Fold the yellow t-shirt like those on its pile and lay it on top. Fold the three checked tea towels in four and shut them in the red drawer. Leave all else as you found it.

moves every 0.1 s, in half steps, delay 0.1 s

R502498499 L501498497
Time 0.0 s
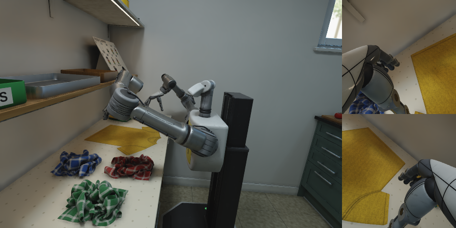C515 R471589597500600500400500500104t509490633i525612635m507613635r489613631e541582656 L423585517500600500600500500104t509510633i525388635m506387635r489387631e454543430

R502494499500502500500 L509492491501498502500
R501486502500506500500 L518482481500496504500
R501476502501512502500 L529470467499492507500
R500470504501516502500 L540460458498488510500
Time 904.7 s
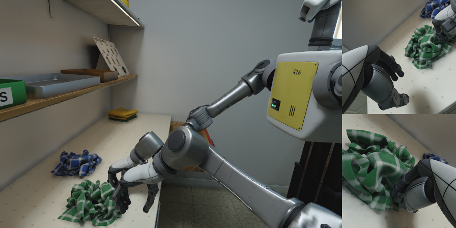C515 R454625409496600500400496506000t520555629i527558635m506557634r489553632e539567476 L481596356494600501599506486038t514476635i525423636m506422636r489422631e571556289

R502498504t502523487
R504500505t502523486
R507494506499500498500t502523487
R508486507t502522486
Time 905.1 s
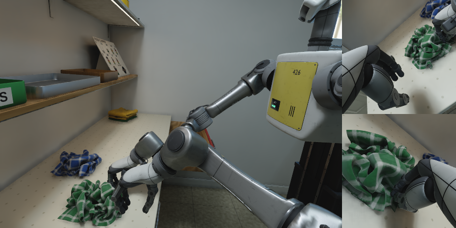C515 R454625409496600500400496505000t520556629i527560636m507556634r489552632e539567476 L480596356495600501599505486038t514476635i525423636m506422636r489422631e571556289

R509480509t502522487i493477489
R507478510t502522487i493476489
R505478511t502522487m500499500
R506480508499502498500t502521487
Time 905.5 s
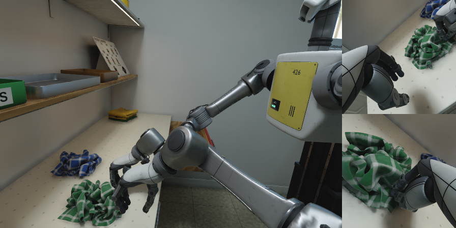C515 R455622410496600500400496505000t520557629i528559636m506548630r489552632e539567479 L480596356495600501599506486038t514476635i525423636m506422636r489422631e571556289

R504484505t502522487m500498500r500499500
Rt502522487
Rt502522487i492476489
R503498503t502523487r500504500
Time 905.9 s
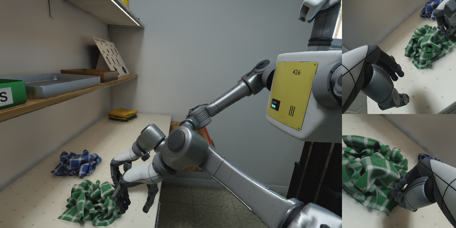C515 R456619411497600500400497506000t520557629i528560636m506548631r489551632e539566480 L480596356495600501599506486038t514476635i525423636m506422636r489422631e571556289

Rt502521488i492477490
Rt503513492i494481492m499500500
Rt502508495i495484495m500501501
R504498498t501502497i494490497m500504502r500502500
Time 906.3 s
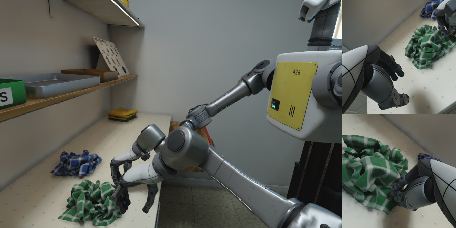C515 R456619412497600500400497506000t520557630i530558636m506548631r489555632e539566480 L480596356495600501599506486038t514476635i525423636m506422636r489422631e571556289

R506500493t498490501i496499499m501510503r500506500
R506502489t497482503i498510502m501514504r500508500
R508504488501498502500t497482503i500509501m501514503r500507500
R507508490i500506501
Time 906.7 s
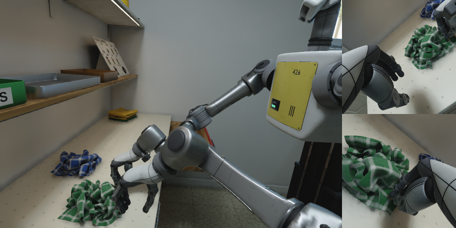C515 R456620410497600500400497506000t519548630i527560637m506556634r489561632e539567479 L480596356495600501599506486038t514476635i525423636m506422636r489422631e571556289

R506510495t499495501i499500499
R505512498t500499501
R504512500t500501501i499499499
R504512500
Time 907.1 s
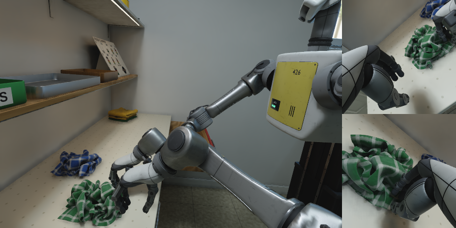C515 R457622408497600500400497505013t516535633i526565637m507564635r489564632e540568478 L480596356495600501599506486038t514476635i525423636m506422636r489422631e571556289

R503508501
Rt500501500i499500499
hold
R503498501i499499499
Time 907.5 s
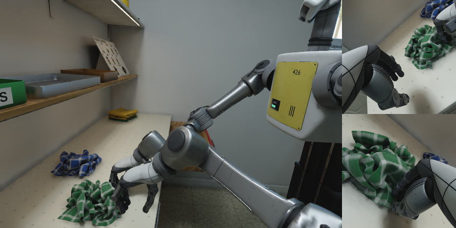C515 R457624408497600500400497505011t516536634i525564636m507564635r489564632e540568477 L480596356495600501599506486038t514476635i525423636m506422636r489422631e571556289

Rt500501501
hold
R503500501
R503502501
R502502504
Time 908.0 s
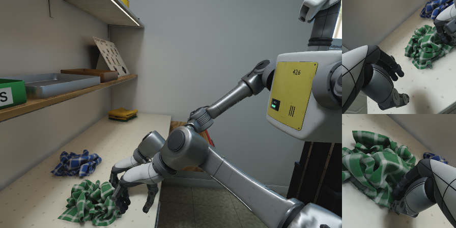C515 R458625408497600500400497505010t516537635i525564635m507564635r489564632e540568477 L480596356495600501599506486038t514476635i525423636m506422636r489422631e571556289

R502502504
R501502502
R503504501
hold
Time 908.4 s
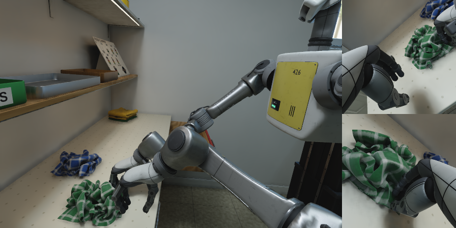C515 R457625408496600500400496505010t516537635i525564635m507564635r489564632e541569477 L481596356494600501599506486038t514476635i525423636m506422636r489422631e571556289

R502504504t500500499
R503502507
R505502515
R509502524t500499500
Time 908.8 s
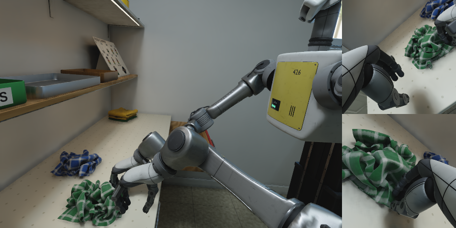C515 R458625408497600500400497505009t517538634i525564635m507564635r489564632e541569477 L480596356495600501599506486038t514476635i525423636m506422636r489422631e571556289

R512502532t500501500r500497500
R512502536t500505499i500497499m499499500r500495500
R512502536t500508497i499495498m499497499
R511502534t500507498
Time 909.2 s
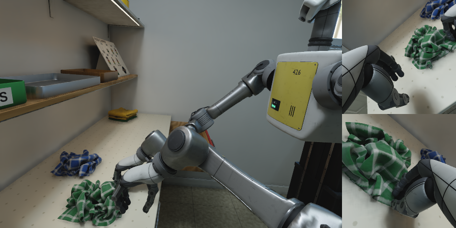C515 R460625414496600500400496505005t517542633i525562635m506564635r489561632e542571482 L481596356494600501599506486038t514476635i525423636m506422636r489422631e571556289

R511504534t500503499
R511504534t499502500i500499500m500499500
R513504534t499501500
R512504536t499501500r500499500
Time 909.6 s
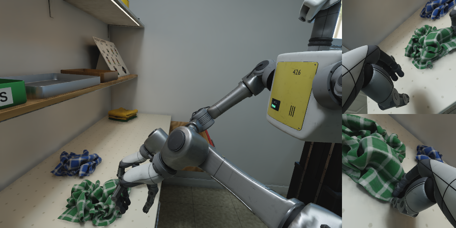C515 R461626420496600500400496505001t518545632i524560634m506562634r489559632e545572489 L481596356495600501599506486038t514476635i525423636m506422636r489422631e571556289

R513506538t499500500i500499500
R512506536t499498501m500500501
R513506538t499497501i500500501
R513506538t499496501r500499500
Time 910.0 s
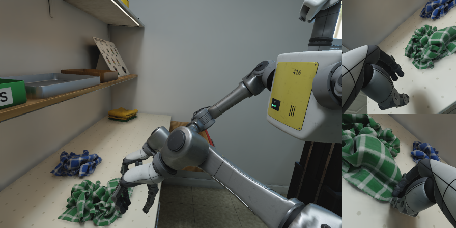C515 R464626427496600500400496505001t518544632i524560634m506562634r489559632e547573495 L481596356494600501599506486038t514476635i525423636m506422636r489422631e571556289

R513508538i500501500
R513508538r500499500
R513508538t499497501
R513506538
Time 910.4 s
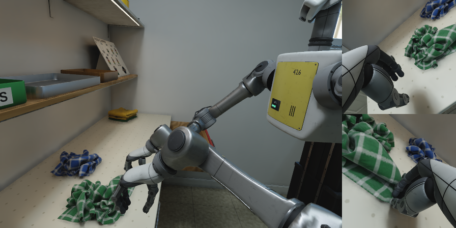C515 R466626434496600500400496505002t518543632i524561635m506562635r489558632e550574501 L481596356494600501599506486038t514476635i525423636m506422636r489422631e571556289

R513506538t499496502
R513506538
R513506538
R513506538
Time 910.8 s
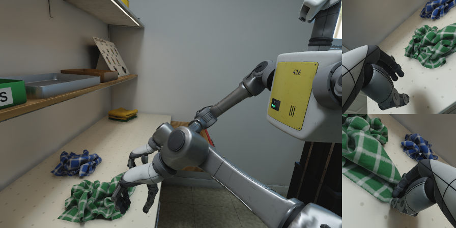C515 R468625441496600500400496505002t517543633i524561635m506562635r489557632e553574507 L481596356494600501599506486038t514476635i525423636m506422636r489422631e571556289

R513506538
R512506532i501500501
R509506524
R506504517r500499500
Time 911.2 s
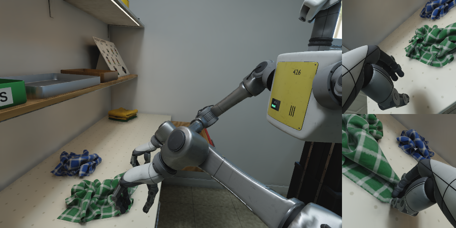C515 R470625446496600500400496505002t517543633i524562635m506562635r489557632e556574513 L481596356494600501599506486038t514476635i525423636m506422636r489422631e571556289

hold
Rt499497501m500499500
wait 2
R502496505t499495501i500501500m500501500r500502500 L501498506500506500500t501494500i500504500m500504500r500503500
R502484505t498488501i500509500m500508500r500510501 L500498513500512500500t502491500i500507500m500508500r500507500
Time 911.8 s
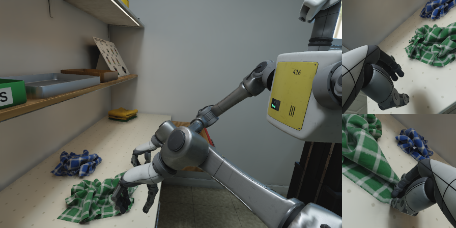C515 R470625447496600500400496505003t517543633i525561636m506562635r489557632e556574514 L481596356494600501599506486038t514476635i525423636m506422636r489422631e571556289

R501468502t497482500i500516500m500515500r500519501 L498496519500518500500t502488500i500510500m500510500r500510500
R503456501t497483500i500517500m500515500r500521500 L497496521500522500500t501494500i500506500m500506500r500511500
R504456500501494502500m500511500r500514499 L497498523500524500500t501495500i500506500m500506500r500505500
R503458501499488503500r500507499 L497498523500524500500t500497499i500503499m500502499r500504500
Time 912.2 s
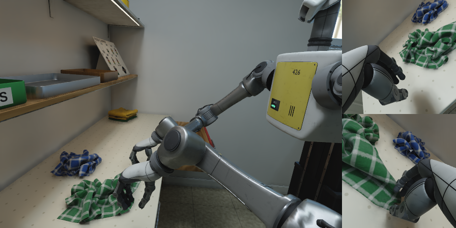C515 R470620448496600500400496506034t514526634i525576636m506576635r489574632e556573515 L480596360495600501596505474017t516465635i525432636m506432636r489432631e569554289

R504462500498482505500e494476529 L495498522500520500500t501488496i499507498m500504498
R507464501496474506500 L495498522500514500500t500499500i500501500m500501500
R510466502496470506500 L495496522500512500500t500494498i500504499m500503499
R512468501496470506500 L496498520500514500500t500490497i499506498m500504499
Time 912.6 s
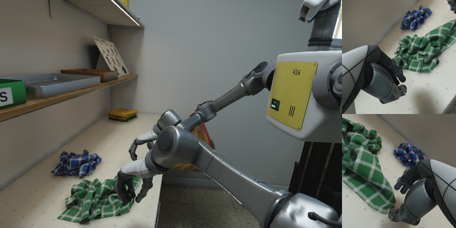C515 R471611448493600498401493492044t514521634i525580636m506581635r489581631e555568521 L478596364495600502591505460005t517458633i524438634m506436635r489436631e566552289

R516468501497472508500 L495498518501514502500t499502500i500499500m500499500
R518470501497472508500 L495498518501512502500t499500500i500499500m500500501
R520472500496470506500 L497498517500512500500t498509503i501496502m500498502
R522474501496470506500 L495498518500514500500m500500501
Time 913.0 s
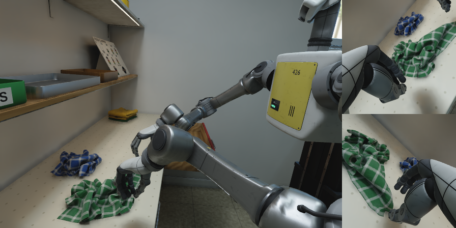C515 R473605448488599495405487471044t514521634i525580636m506581635r489581631e557563530 L477596368495600502587505451003t517457632i524438634m506437635r489436631e563551291

R522476501496472506500 L494496516500514500500
R524478500496472506500 L495498513500512500500
R527482501497470508500 L495498513500512500500
R529484500495470509500 L495498513502512499500
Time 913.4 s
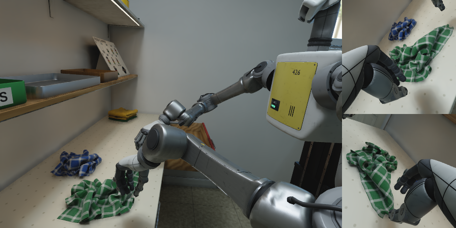C515 R478600447485598489415481451044t514521634i525580636m506581635r489581631e559557537 L475596371496600502582505442010t516463635i525436636m506436636r489436631e560549292

R529488500496474506500 L496498511502512499500
R524492500497478503500 L494496507501510502500
R520496500497484503500 L495498504501508502500
R515496500497488503500 L499500503500506500500
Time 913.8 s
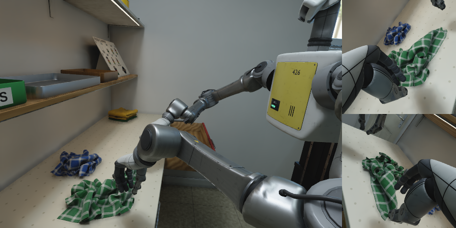C515 R483597447482597484427476436044t514521634i525580636m506581635r489581631e561552544 L473596374496600503576505435010t516463635i525436636m506436636r489436631e557547293

hold
hold
hold
hold
B507505498
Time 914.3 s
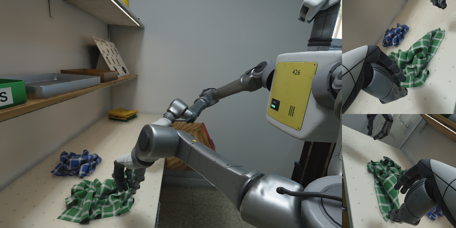C515 R485597447481597482431474432044t514521634i525580636m506581635r489581631e562550545 L473596374496600503574505433010t516463635i525436636m506436636r489436631e556546293

B518515494
B529524491
B538530489
B543534487
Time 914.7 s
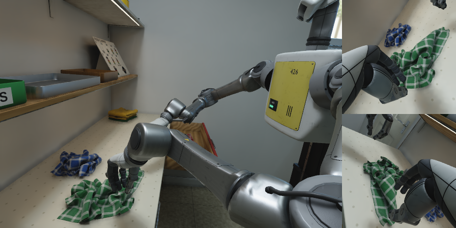C515 R479597444481596482430474434044t514521634i525580636m506581635r489581631e557551540 L466595372496600503573505432010t516463635i525436636m506436636r489436631e547546289

B542534487
B537530488
R511494504500500500500 B528523491
R509496505 B516513495
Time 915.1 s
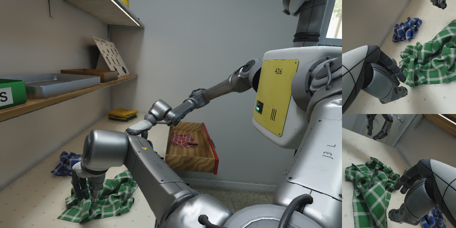C515 R461597435481597483427475436044t514521634i525580636m506581635r489581631e545550529 L445597363497600504571505430010t516463635i525436636m506436636r489436631e525546278

hold
hold
hold
hold
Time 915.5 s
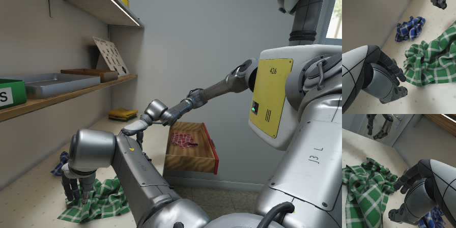C515 R458597434481597483427475437044t514521634i525580636m506581635r489581631e542550527 L442596362496600504570505429010t516463635i525436636m506436636r489436631e520546275

hold
hold
hold
hold
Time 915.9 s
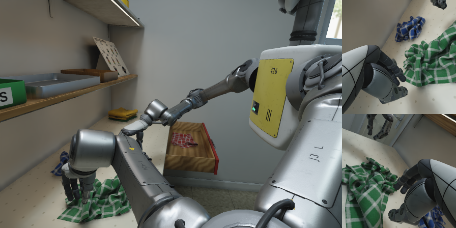C515 R458597433481597483427475437044t514521634i525580636m506581635r489581631e541550527 L442596361496600504570505429010t516463635i525436636m506436636r489436631e520546276

hold
hold
R511498499502502499500 L492500501500506500500
R522496499501506497500 L484502503500512500500
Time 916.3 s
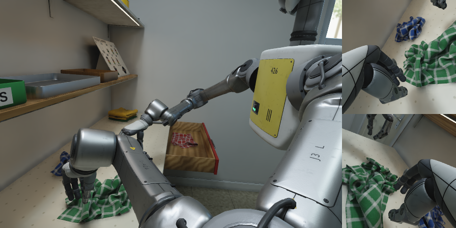C515 R458597434481597483427475437044t514521634i525580636m506581635r489581631e541550527 L442596362496600504570505429010t516463635i525436636m506436636r489436631e520546276

R531494501501510497500 L475504507500516500500
R538496500503512497500 L470508511500520500500
R541496499505512496500 L465512516497524499500
R539496500505514496500 L463518519497526499500
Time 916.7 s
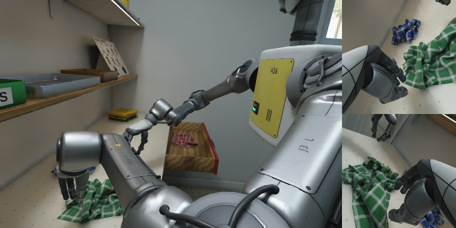C515 R464596434482597486422477441044t514521634i525580636m506581635r489581631e545553527 L437598363497600504561505421010t516463635i525436636m506436636r489436631e515543279

R533498500504514494500 L462520524500528500500
R528500498504514494500 L465522525500528500500
R523502498504518494500 L468526526498524501500
R521502497505520491500 L469530527498522501500
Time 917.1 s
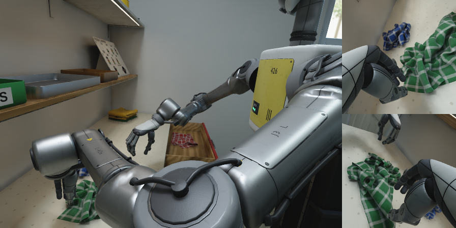C515 R471596434485598490416482449044t514521634i525580636m506581635r489581631e548557526 L428603368499600503544504410010t516463635i525436636m506436636r489436631e506541289

R514506498505520491500 L472530530501520502500
R510508498505518491500 L478530528501518502500
R507508497504514494500 L486524522500512500500
R504504498503510497500 L492516517498508501500
